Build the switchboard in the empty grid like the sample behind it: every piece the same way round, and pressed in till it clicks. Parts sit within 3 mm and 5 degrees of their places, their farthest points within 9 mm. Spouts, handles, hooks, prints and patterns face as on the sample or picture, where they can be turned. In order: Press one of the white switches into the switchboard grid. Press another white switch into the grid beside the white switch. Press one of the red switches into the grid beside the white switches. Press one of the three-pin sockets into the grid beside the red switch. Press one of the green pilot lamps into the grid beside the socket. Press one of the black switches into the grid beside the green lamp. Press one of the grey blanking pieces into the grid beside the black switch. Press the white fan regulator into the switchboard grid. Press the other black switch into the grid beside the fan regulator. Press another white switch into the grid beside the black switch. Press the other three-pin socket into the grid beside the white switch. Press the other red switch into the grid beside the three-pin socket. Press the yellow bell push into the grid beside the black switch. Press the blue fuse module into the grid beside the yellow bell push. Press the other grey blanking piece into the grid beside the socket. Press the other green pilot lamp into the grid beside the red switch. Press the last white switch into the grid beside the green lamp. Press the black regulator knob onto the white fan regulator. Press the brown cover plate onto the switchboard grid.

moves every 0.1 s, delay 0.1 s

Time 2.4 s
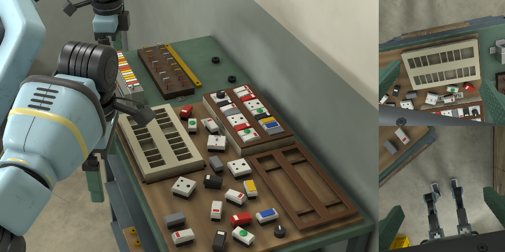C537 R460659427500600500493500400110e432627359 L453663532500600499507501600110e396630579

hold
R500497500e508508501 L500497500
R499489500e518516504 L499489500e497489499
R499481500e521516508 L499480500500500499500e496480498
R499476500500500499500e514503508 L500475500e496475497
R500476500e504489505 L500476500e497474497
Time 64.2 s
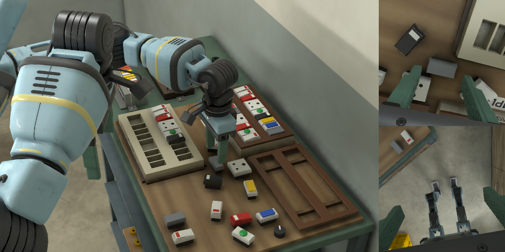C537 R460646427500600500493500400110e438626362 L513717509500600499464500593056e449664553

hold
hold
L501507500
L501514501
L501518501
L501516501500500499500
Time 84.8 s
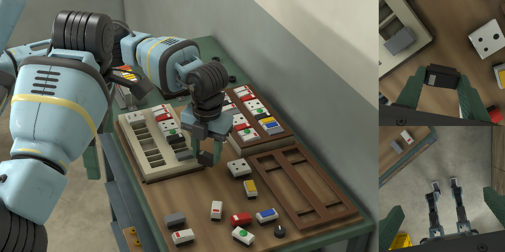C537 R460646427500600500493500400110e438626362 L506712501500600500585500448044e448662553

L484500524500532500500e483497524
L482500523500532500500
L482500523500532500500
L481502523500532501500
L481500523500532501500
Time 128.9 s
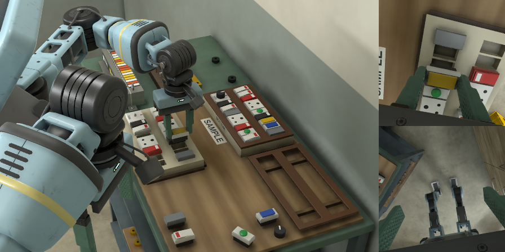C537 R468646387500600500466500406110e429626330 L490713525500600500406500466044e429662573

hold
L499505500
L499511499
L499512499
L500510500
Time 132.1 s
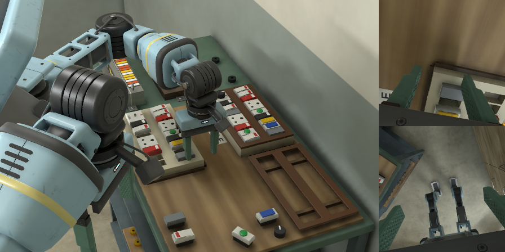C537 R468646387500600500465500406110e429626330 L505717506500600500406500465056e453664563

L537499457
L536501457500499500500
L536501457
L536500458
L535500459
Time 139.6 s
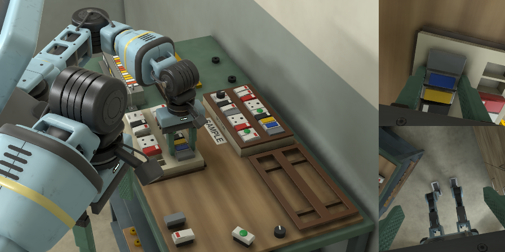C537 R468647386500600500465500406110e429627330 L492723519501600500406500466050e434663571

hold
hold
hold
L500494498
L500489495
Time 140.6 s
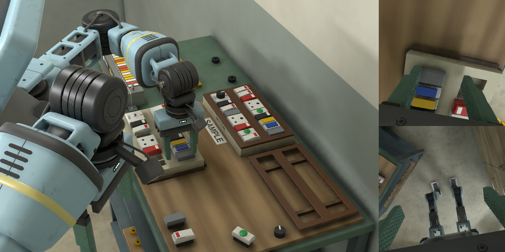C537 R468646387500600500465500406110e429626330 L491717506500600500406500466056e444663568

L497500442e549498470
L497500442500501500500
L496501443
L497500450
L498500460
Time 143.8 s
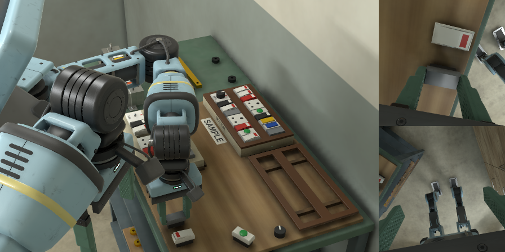C537 R468646387500600500465500406110e429626330 L488724463500600500406500466044e478667540

L504469513
L507474528
L511484541
L511493549
L510498551
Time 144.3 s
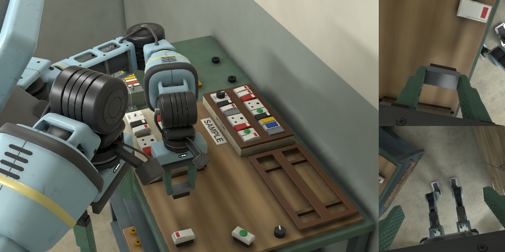C537 R468646387500600500465500406110e429626330 L492712476500600500406500466044e471663549

L506501549
L502501547
L496500546
L491500544
L485500542
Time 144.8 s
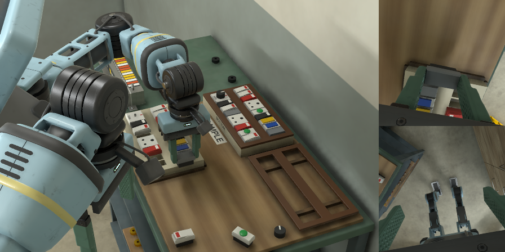C537 R468646387500600500465500406110e429626330 L493712502500600500406500466044e451663564

L480500540
Re500500500 L475500538e451502515
L471500535500500500500e447504513
L467500533e445505509
L464500532
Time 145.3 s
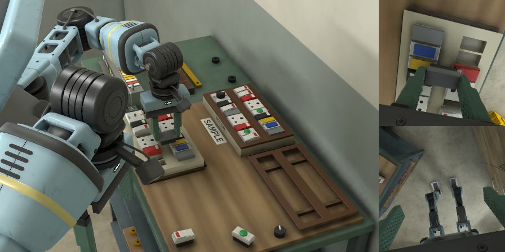C537 R468646387500600500465500406110e429626330 L481712523500600500406500466044e425663573

L467500527
L473501521
L483501513
L492502506
hold
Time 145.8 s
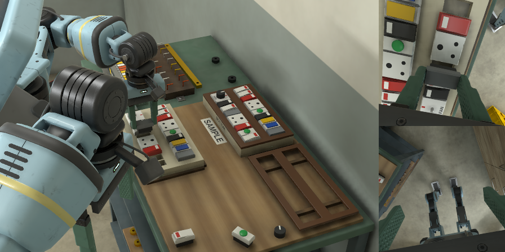C537 R468646387500600500465500406110e429626330 L467713535500600500406500466044e401663574

L500501501
hold
hold
L500506500
L500511500
L500512500e499503500
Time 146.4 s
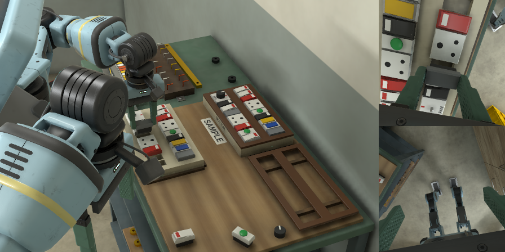C537 R468646387500600500465500406110e429626330 L467714535500600500406500466044e400663574

L500510500
L500509500
L500510500
L500512500
L500513500
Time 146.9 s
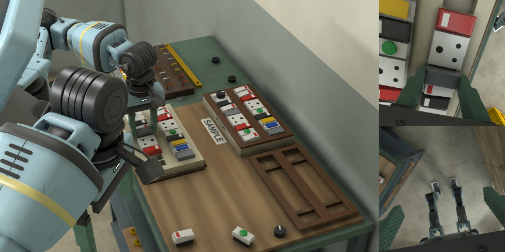C537 R468646387500600500465500406110e429626330 L467720535500600500406500466044e400664574

L500513500
L500514500
L500516500
L500517500
hold
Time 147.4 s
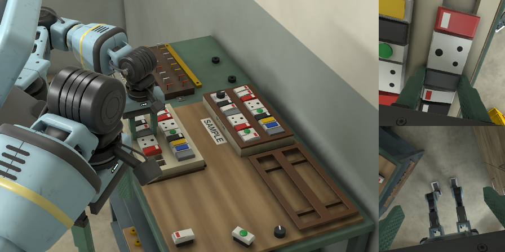C537 R467646386500600500466500406110e429626330 L467722535500600500406501466044e400663574

hold
L500508500e500504500
L500501500499500501512
L500500500
L500499500
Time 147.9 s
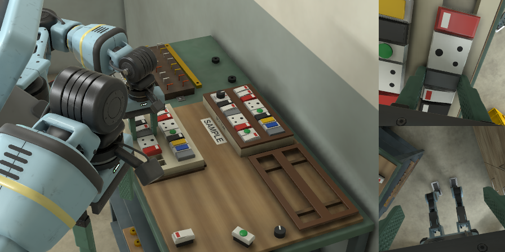C537 R468646387500600500465500406110e429626330 L467722535500600500406500466046e400664574

hold
hold
hold
L501495499500501500500
L503490496500502500500
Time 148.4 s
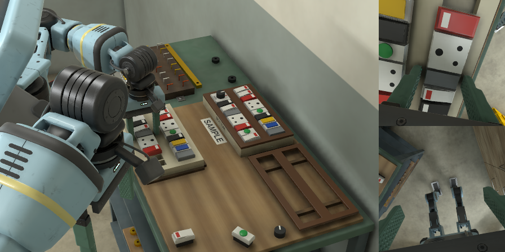C537 R468646387500600500465500406110e429626330 L467722535500600500406500466056e400664574

L510488485500505500500
L519489474500509500500
L526493463500514500500
L531498457500516500500
L532500454500517500500
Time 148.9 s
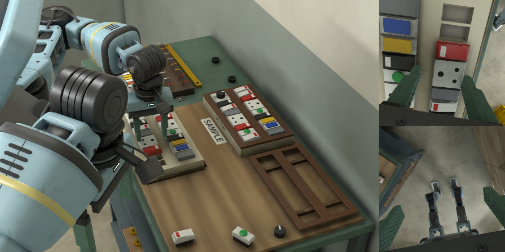C537 R468646387500600500465500406110e429626330 L474717525500600500402500479056e415663575

L532500454500517500500
L533500454500516500500
L533500454500516499500
L532500454500517499500
L532500454499517500500e552498467
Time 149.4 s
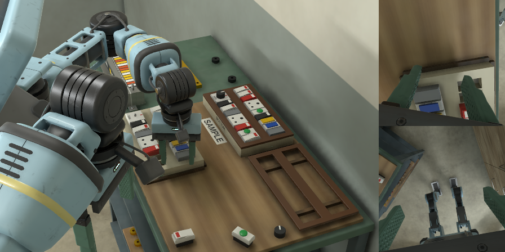C537 R468646387500600500465500406110e429626330 L491717500500600500400500509056e450663565

L533500454499517500500
L533499454500517499500
L532500454500517499500
L533500454499517500500
L533501454499516500500
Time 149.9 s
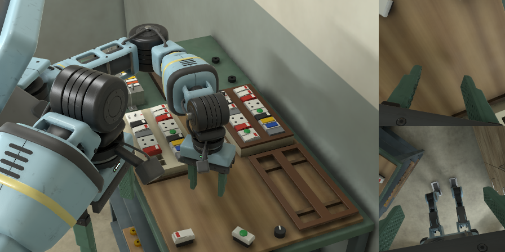C537 R468646387500600500465500406110e429626330 L508717474500600500408500540056e475663544

L531501456500516499500e528498454
L527500461500514499500e522497458
L523499468499512499500
L514500480499507500500
L507500491500503499500
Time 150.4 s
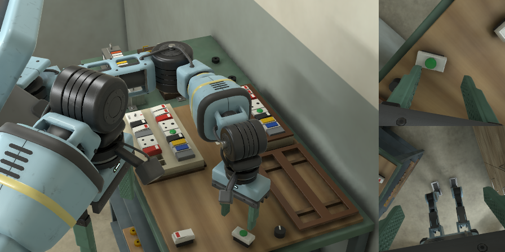C537 R468646386500600500465500406110e429626330 L523717452500600500423500564056e488662522

L503500498500501499500
L501500500
hold
hold
L500507500500499500500
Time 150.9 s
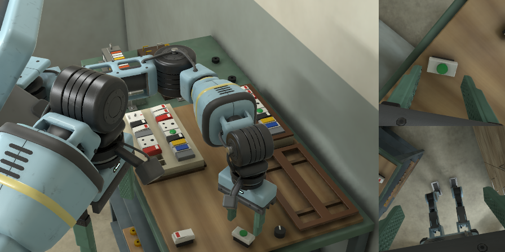C537 R468646387500600500466500406110e429626330 L525717450500600500425500566056e489663519

L500514500
L499517500500499500500
L500516500500499500500
L500512500
L500508500
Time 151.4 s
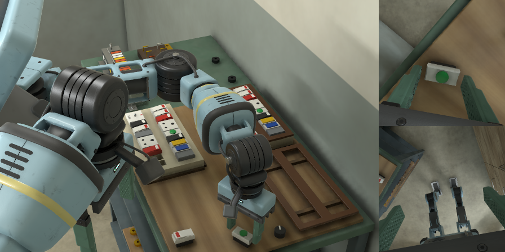C537 R468646387500600500465500406110e429626330 L525724450500600500424500565056e489665519

hold
hold
L500500500500500500460
L500500500500500500460
L500500500500500500460
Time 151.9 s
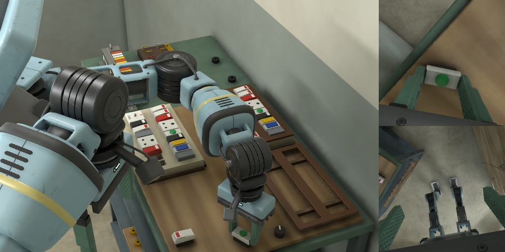C537 R468646387500600500465500406110e429626330 L525725450500600500424500565044e489666519

L500500500500500500490
L500500500500500500490
L500500500500500500490
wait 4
L500494500
L499486501500499500500
L497475506500497500500
L493469513500494500500
L486474526500489500500
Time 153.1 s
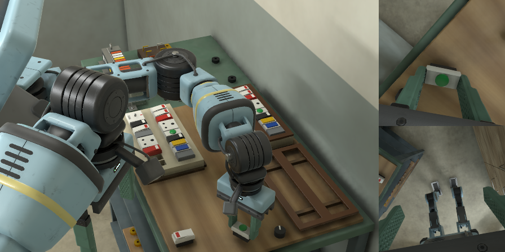C537 R468646386500600500465500406110e429626330 L524720451500600500422500563044e489664520

L480486537500484501500
L476495543500481501500e477496542
L474499544500480500500e472497544
L471500544500480500500
L469500543501480501500
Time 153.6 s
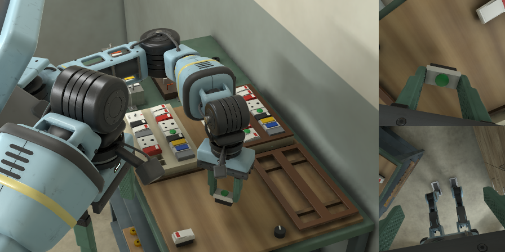C537 R468646387500600500465500406110e429626330 L514712470501600499408501538044e479661539

L468500542501480501500
L466500541500480501500
L463500540500481501500
L461500539500481500500
L460500538500480500500
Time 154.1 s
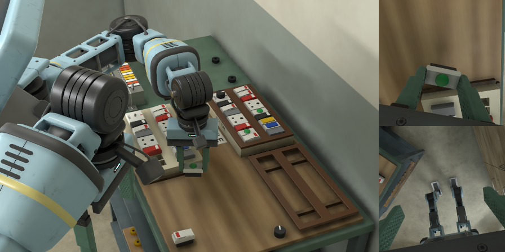C537 R468646387500600500465500406110e429626330 L497712492500600500400500502044e458662560

L460500537500481501500
L464501532501483501500
L470501526501486501500e456503514
L481502517500491501500e471505507
L491502508500496500500
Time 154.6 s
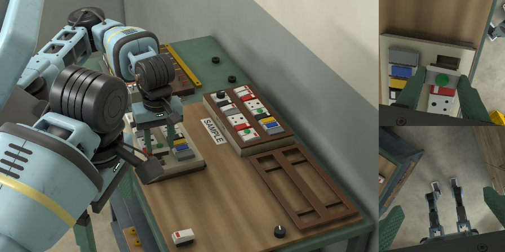C537 R468646387500600500465500406110e429626330 L477712511500600500405500470044e430663572

L497502503
hold
hold
hold
L501505499
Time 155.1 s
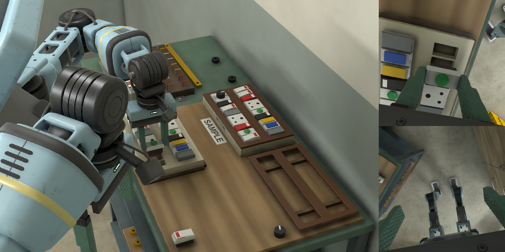C537 R468646387500600500465500406110e429626330 L475713513500600500406500466044e426664573

L501511499
L501512500
L500510500
L500509500
L500510500
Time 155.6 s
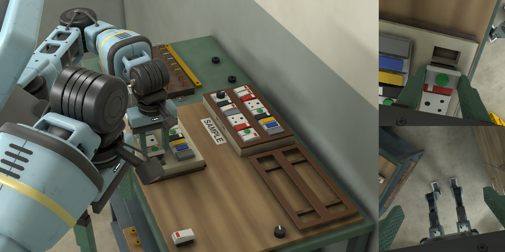C537 R468646387500600500465500406110e429626330 L475718513500600500406500466044e426664573

L500512500
L500513500
L500513500
L500513500
L500515500
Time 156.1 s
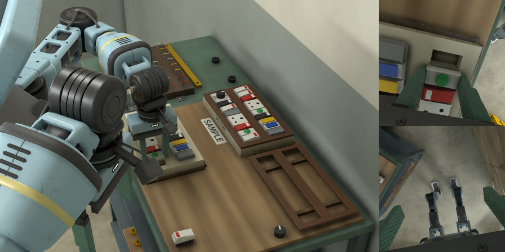C537 R467646386500600500466500406110e429626330 L475722513501600500406501466044e426663573

L500517500
hold
hold
L500508500
L500501500500500502512
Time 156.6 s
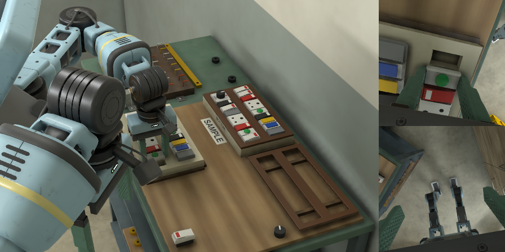C537 R467646386500600500466500406110e429626330 L475722513501600500406501466044e426663573

L500499500
hold
hold
hold
hold
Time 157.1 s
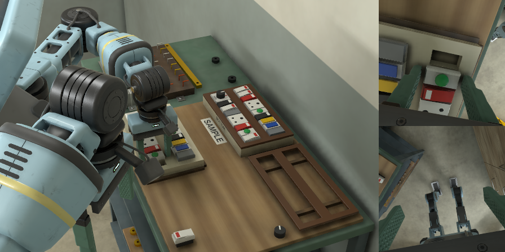C537 R468646386500600500465500406110e429626330 L475722513500600500406500466056e427663573

L501495500
L501490498500503500500
L502488492499511500500
L504489486499519500500
L506493482500527500500
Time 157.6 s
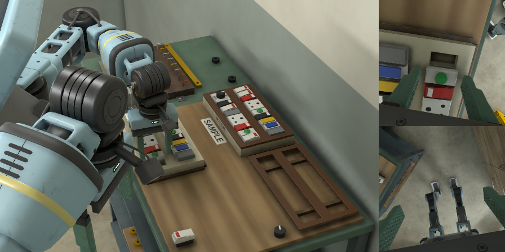C537 R468646387500600500465500406110e429626330 L476718511500600500403500477056e428663573

L508497479500531500500
L508500477500533500500
L507500476500534500500
L507500477500534500500
L508500477499533500500
